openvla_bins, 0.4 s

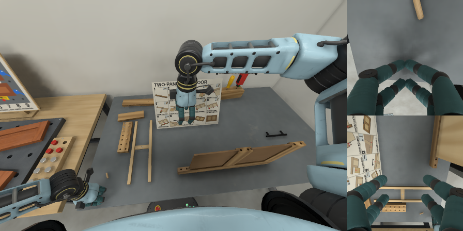R 40 -5 464, 0 63 78, 12 77 -62, 56, tips 19 -36 131, 19 36 131, -19 36 131, -19 -36 131. L -339 372 519, 2 70 71, 98 -14 12, 0, tips 19 7 130, 19 -8 130, -19 -6 131, -19 7 130. Base. Camera 663, 0 -63 -78

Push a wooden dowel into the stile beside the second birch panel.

128 128 128 128 128 128 128 128 128 128 128 128 128 128 128 128 128 128 128 134 92 152 127 86 75 35 128 132 129 128 123 129 128 123 129 128 133 129 128 128 128
